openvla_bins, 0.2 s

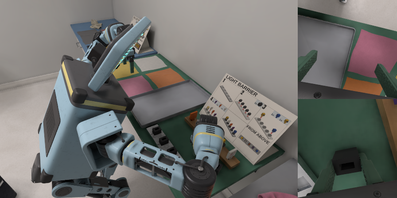R 257 270 942, 0 79 61, 97 -15 19, 44. L -125 -197 1130, 1 78 62, -45 -55 71, 110. Base. Camera 830, 0 -78 -62

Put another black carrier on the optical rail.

128 128 128 128 128 128 89 128 128 128 128 128 128 255 128 128 128
